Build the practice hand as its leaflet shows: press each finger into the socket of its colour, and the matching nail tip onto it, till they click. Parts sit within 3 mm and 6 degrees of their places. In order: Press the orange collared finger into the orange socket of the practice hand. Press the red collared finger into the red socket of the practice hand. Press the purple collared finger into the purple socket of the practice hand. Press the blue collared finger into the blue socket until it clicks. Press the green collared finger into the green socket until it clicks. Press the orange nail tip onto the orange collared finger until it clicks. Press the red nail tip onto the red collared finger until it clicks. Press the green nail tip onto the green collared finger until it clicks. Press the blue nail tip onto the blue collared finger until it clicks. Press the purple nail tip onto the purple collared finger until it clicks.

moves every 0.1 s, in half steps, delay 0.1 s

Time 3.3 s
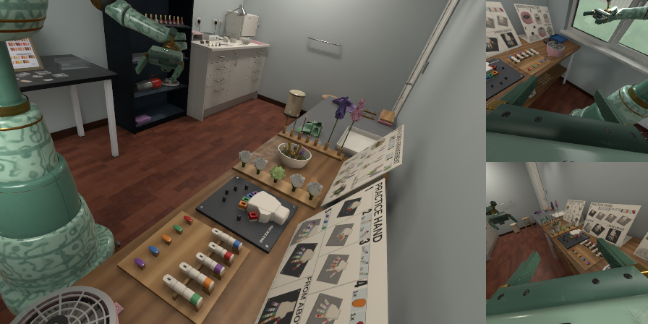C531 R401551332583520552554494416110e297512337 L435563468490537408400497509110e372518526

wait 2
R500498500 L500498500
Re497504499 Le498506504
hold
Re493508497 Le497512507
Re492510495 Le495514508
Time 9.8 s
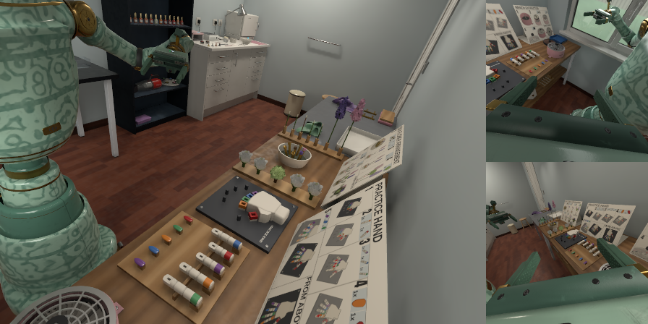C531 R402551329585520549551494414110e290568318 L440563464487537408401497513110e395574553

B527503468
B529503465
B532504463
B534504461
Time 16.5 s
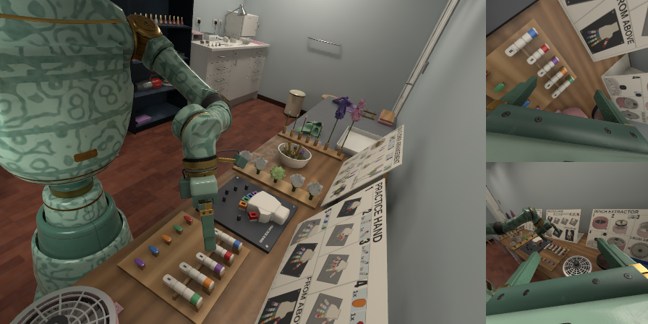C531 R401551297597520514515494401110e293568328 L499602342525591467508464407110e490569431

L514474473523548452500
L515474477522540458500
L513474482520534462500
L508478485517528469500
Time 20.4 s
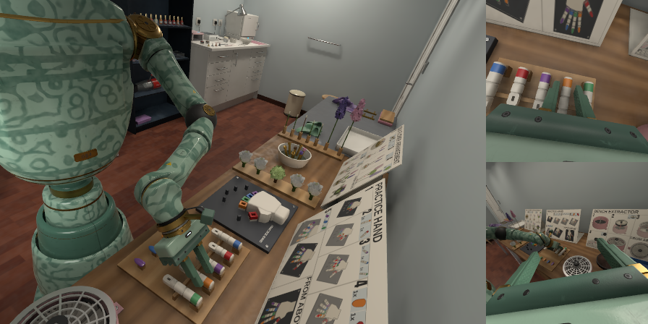C531 R401551297597520514515494401110e293568328 L500632335554579470452500412029e481576422

hold
L500502500
hold
hold
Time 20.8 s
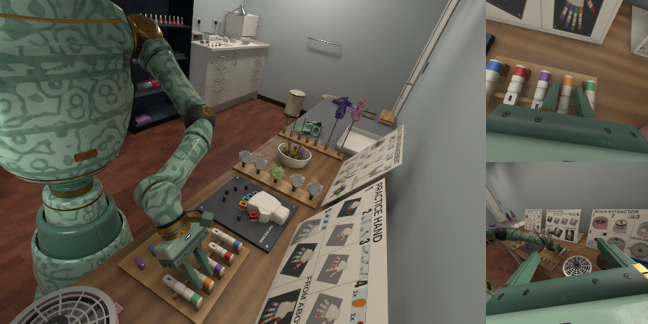C531 R401551297597520514515494401110e293568328 L500633335554579470452500412029e481576422

hold
hold
L500498500500500500471
hold
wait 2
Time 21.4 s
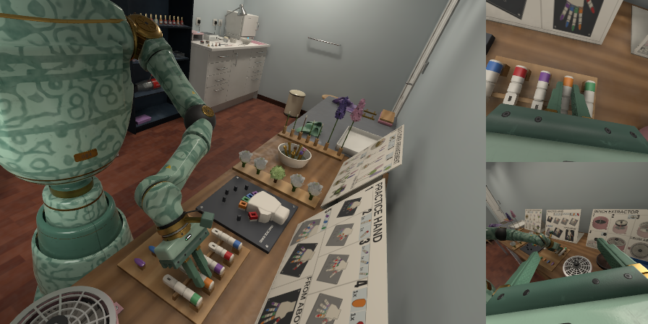C531 R401551297597520514515494401110e293568328 L500633335554579470452500412017e481576422

L498496502
L498478502
L501458504
L507444521
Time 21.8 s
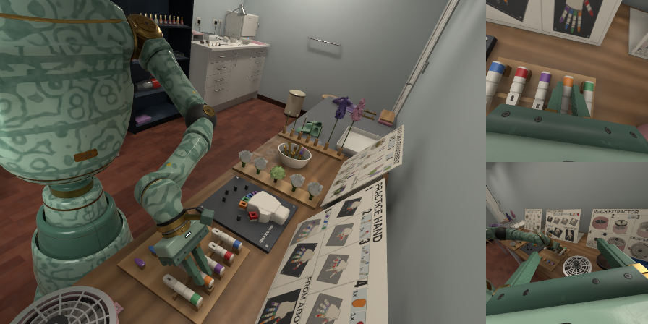C531 R401551297597520514515494401110e293568328 L500630336554579470452500412017e481576422

L515444544500496500500
L526464573500494500500
L533486594500492500500
L535496606500490500500
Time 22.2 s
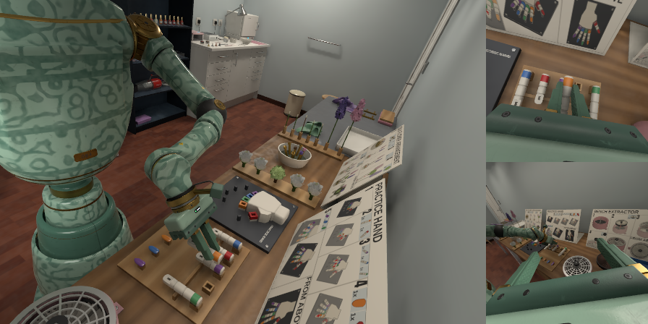C531 R401551297597520514515494401110e293568328 L504621347555579471454500411017e488574431

L535498608502490500500
L535500608502490500500
L535500608502490500500
L535500608502490500500
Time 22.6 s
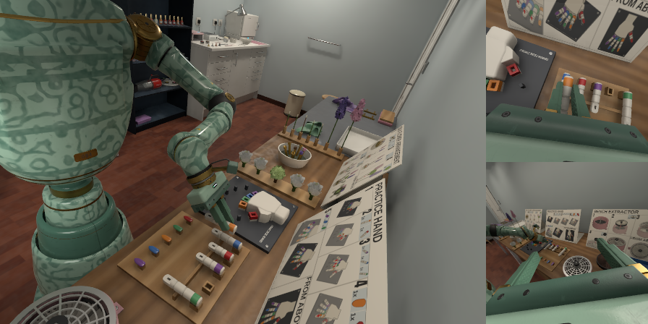C531 R401551297597520514515494401110e293568328 L511621369557579475460500408017e494574451

L535498608500492500500
L533500608500492500500
L533500606502490500500
L529502591502492500500
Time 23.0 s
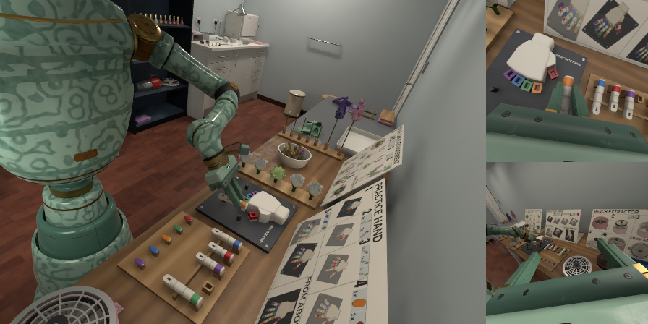C531 R401551297597520514515494401110e293568328 L518620392558578478466500406017e496570473

L523506567500494500500
L512512539
L505514515
L500510502
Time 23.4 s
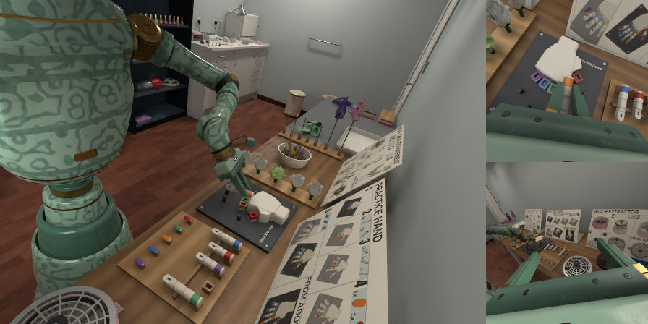C531 R401551297597520514515494401110e293568328 L522622404559579481469500405017e495566486

L500504500
hold
hold
hold
hold
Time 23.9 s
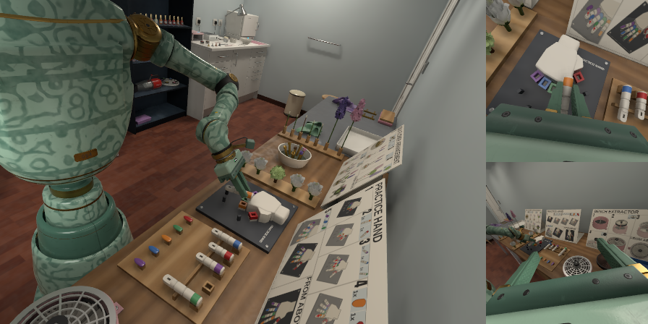C531 R401551297597520514515494401110e293568328 L523623404559579481469500405017e495566486

hold
L487504506
L477508510
L481510509
L491510506
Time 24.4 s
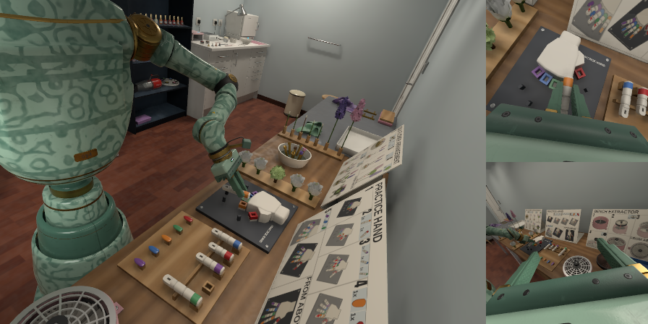C531 R401551297597520514515494401110e293568328 L520624405559578481469500405017e494567487

L496506501
L498504500
hold
hold
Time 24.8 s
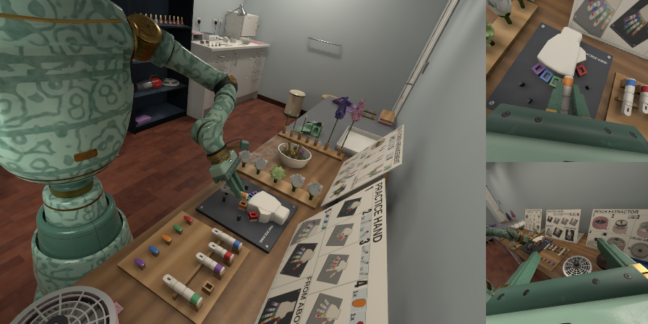C531 R401551297597520514515494401110e293568328 L519626406559579481469500405017e494568487

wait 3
L500508500
L500518500
L500520500
L500514500
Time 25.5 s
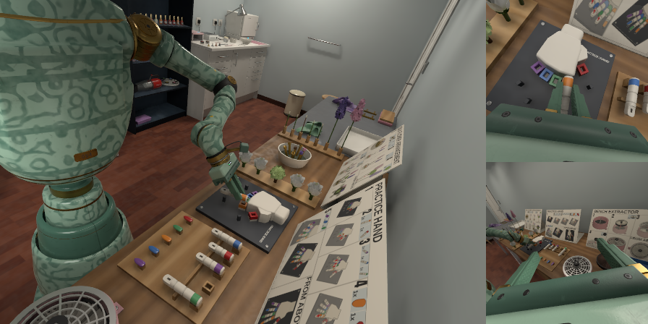C531 R401551297597520514515494401110e293568328 L519629406559579481469500405017e493569486

L500514500
L498518500
L498522500500500502500
L498524502501500506500
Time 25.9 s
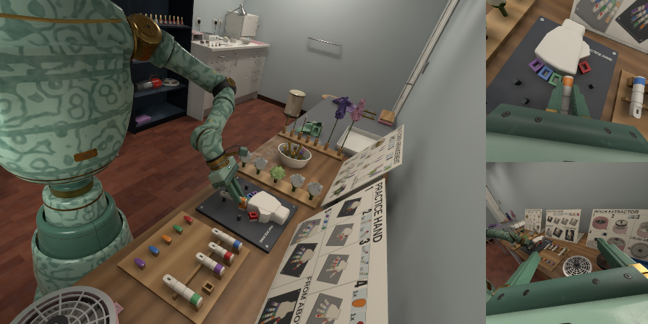C531 R401551297597520514515494401110e293568328 L519631406559578481469500405017e493570486

L500528502
L500532502503500508500e505500491
L500532500503500508500e503502491
hold
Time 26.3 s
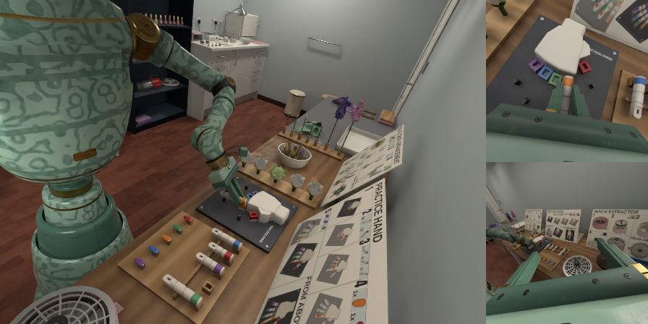C531 R400551297597519514515494401110e293568329 L519631406559579481469500405017e493569486

L500522502501500506500
L500512502501500504500
L500504500
L500496500500500502500
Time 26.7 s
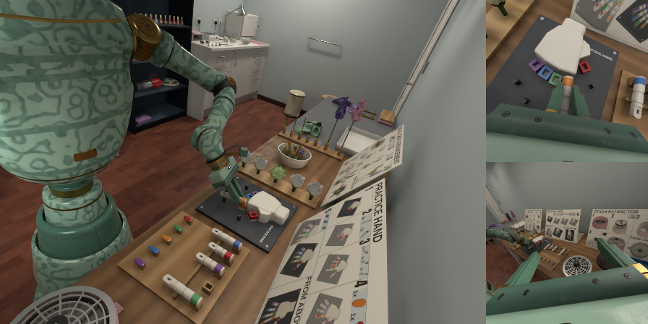C531 R401551297597520514515494401110e293568329 L519631406558579481469500405017e493569486

L500494500
hold
hold
L500494500500500500510
L500494500500500500504
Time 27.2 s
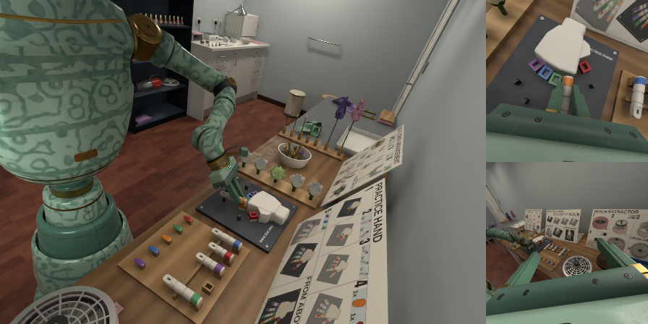C531 R401551297597520514515494401110e293568328 L519631406558579481469500405018e493569486

hold
hold
L498488500
L498468500
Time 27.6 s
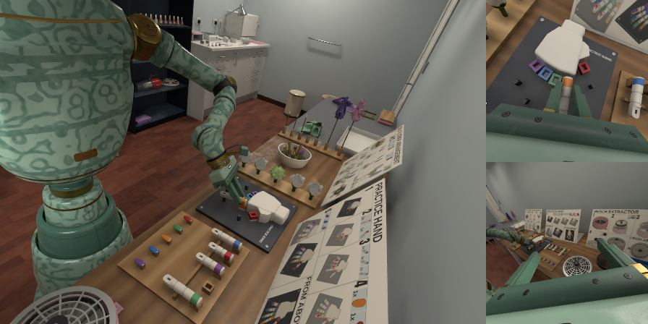C531 R401551297597520514515494401110e293568328 L519631406558579481469500405021e493569486

L495458481500502500500
L491464447500506500500
L488476415500508500500
L486488397500510500500
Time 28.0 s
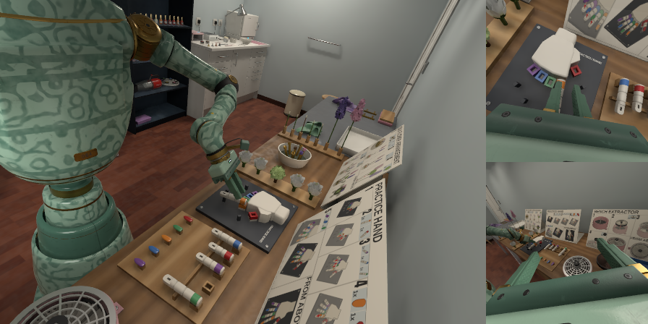C531 R401551297597520514515494401110e293568329 L518623401558579480467500405021e495568483

L481496394500512500500
L481500394500512500500
L481500394500514500500
L483498391500514500500
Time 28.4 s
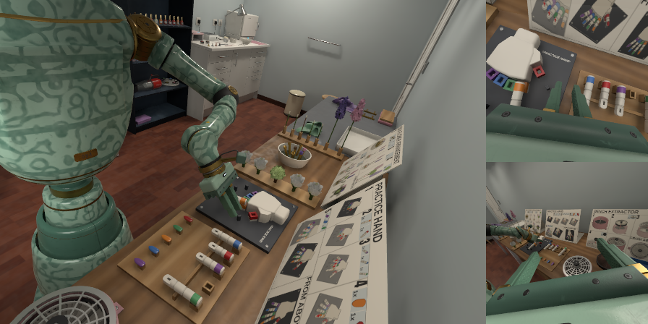C531 R401551297597520514515494401110e293568328 L514622375556579475459500409021e495573458

L482502402500512498500
L485508421498508498500
L490514449
L497514478498502500500
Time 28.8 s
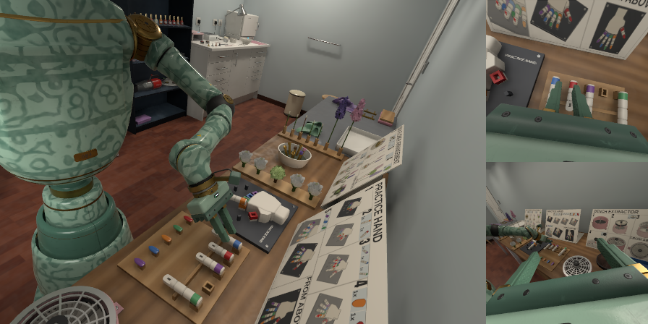C531 R401551296597520514515494401110e293568328 L511623358554579471453501412021e493574445

L499512494
L500508502
hold
hold
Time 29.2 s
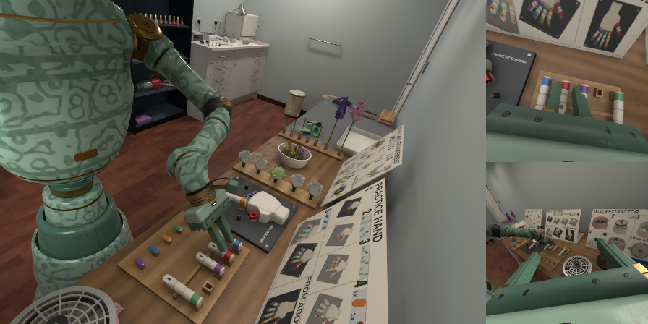C531 R401551297597520514515494401110e293568328 L511625355554579470452500412021e492575442

L500500500
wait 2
L498514500500500500507
L498528502
L498530502
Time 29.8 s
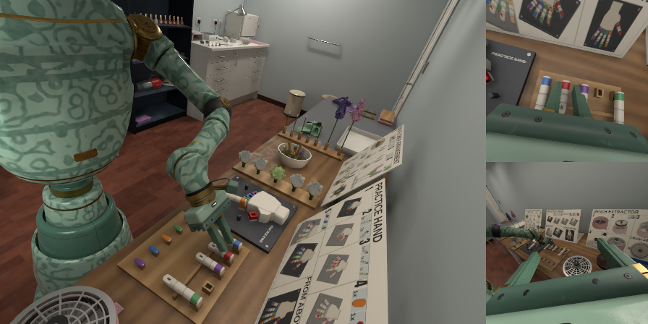C531 R401551297597520514515494401110e293568329 L511627355554579470452500412028e491575442

L500524500
L500516500
L498512500
hold
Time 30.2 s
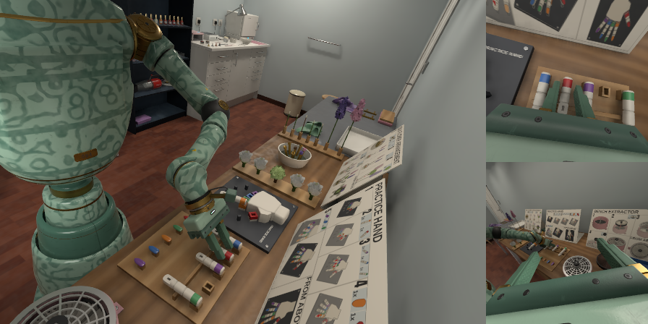C531 R401551297597520514515494401110e293568329 L511632355554579470452500412028e490577442

L500502500
hold
hold
hold
L500500502500500500472
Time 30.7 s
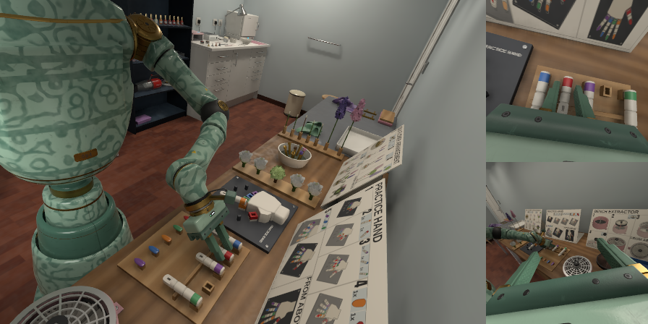C531 R401551297597520514515494401110e293568329 L511633355554579470452500412028e490577442

hold
hold
hold
L498488500
L498468500
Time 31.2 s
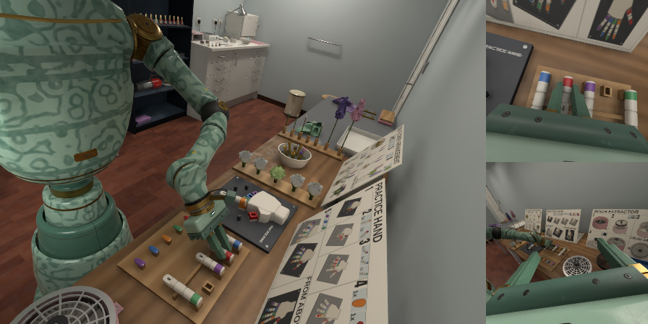C531 R401551297597520514515494401110e293568329 L511633355554579470452500412017e490577442

L503450508500498500500
L509446519500492500500e518476511
L514454534500482500500
L517474546502474500500
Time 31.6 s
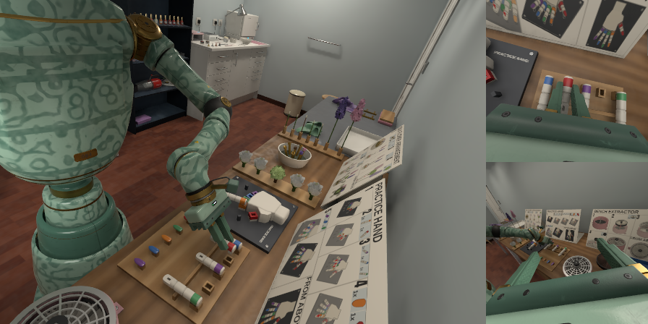C531 R401551297597520514515494401110e293568328 L512623357555579472455499411017e493573445

L521488553502466500500
L521496557500462500500
L520498560500462500500
L520500560500462500500
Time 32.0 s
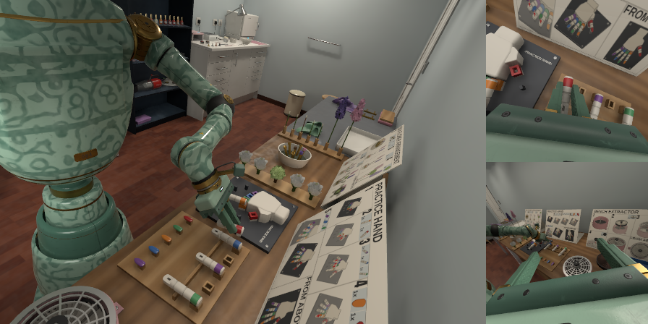C531 R401551297597520514515494401110e293568328 L515621367559579484475500403017e493574447

L519500558500462500500
L519500558502462500500
L520498560502462500500
L520498560500462500500
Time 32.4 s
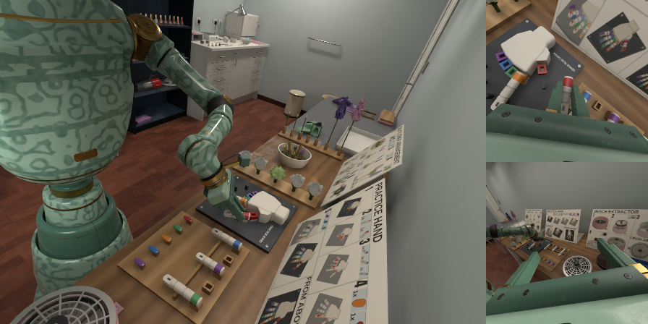C531 R401551297597520514515494401110e293568329 L520620381561579503505500400017e493576452

L517502554500466500500
L513504544502472500500
L509508529502482500500
L504512514500492500500
